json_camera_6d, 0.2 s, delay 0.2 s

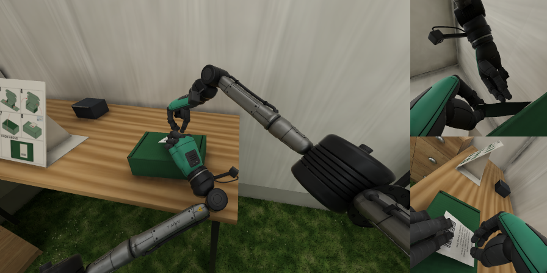R -91 -27 549, -8 79 61, -94 -27 22, 5, tips 15 37 125, 23 56 125, 6 57 125, -10 40 66, -21 39 59. L -100 14 492, -65 -21 73, 10 93 36, 0, tips 14 -40 124, 23 -49 125, 5 -52 125, -10 -43 56, -22 -42 51. Base. Head 0 21. Camera 1204, 0 -81 -59
{"right": {"position": [-0.091, -0.027, 0.549], "rotation": [-0.340, 0.556, -0.759, -0.937, -0.272, 0.221], "gripper": 0.005, "thumb": [0.015, 0.037, 0.125], "index": [0.023, 0.056, 0.125], "middle": [0.006, 0.057, 0.125], "ring": [-0.010, 0.040, 0.066], "little": [-0.021, 0.039, 0.059]}, "left": {"position": [-0.100, 0.014, 0.492], "rotation": [0.756, -0.309, 0.577, 0.103, 0.927, 0.362], "gripper": 0.000, "thumb": [0.014, -0.040, 0.124], "index": [0.023, -0.049, 0.125], "middle": [0.005, -0.052, 0.125], "ring": [-0.010, -0.043, 0.056], "little": [-0.022, -0.042, 0.051]}, "base": [0.000, 0.000, 0.000], "head": [-0.001, 0.375]}

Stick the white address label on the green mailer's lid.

{"right": {"position": [-0.103, -0.011, 0.563], "rotation": [-0.341, 0.557, -0.757, -0.936, -0.275, 0.219], "gripper": 0.005, "thumb": [0.015, 0.036, 0.124], "index": [0.023, 0.057, 0.125], "middle": [0.006, 0.056, 0.125], "ring": [-0.010, 0.040, 0.066], "little": [-0.020, 0.039, 0.059]}, "left": {"position": [-0.100, 0.015, 0.494], "rotation": [0.756, -0.309, 0.577, 0.104, 0.927, 0.361], "gripper": 0.000, "thumb": [0.019, -0.058, 0.117], "index": [0.022, -0.044, 0.123], "middle": [0.005, -0.044, 0.120], "ring": [-0.010, -0.043, 0.056], "little": [-0.022, -0.042, 0.051]}, "base": [0.000, 0.000, 0.000], "head": [0.002, 0.378]}
